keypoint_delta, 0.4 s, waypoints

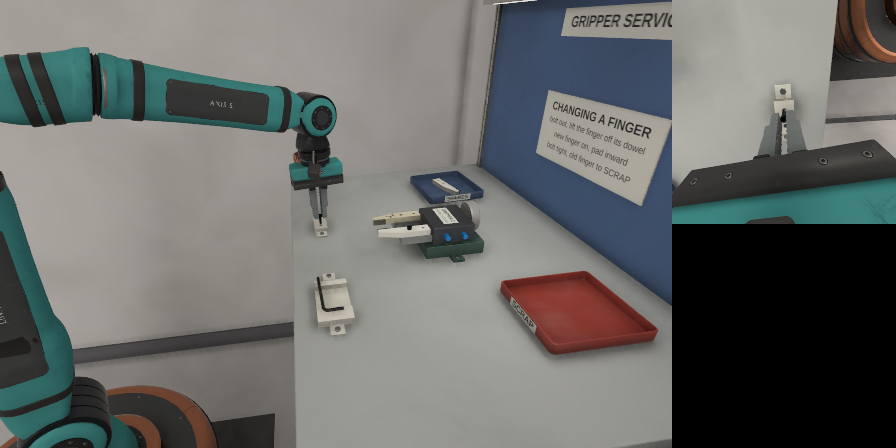R -60 385 775, 0 100 0, -96 0 -27, 9. Base. Camera 1291, -3 47 88, 100 6 0

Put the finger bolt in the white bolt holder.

R501515499491501498508501503 B500500500
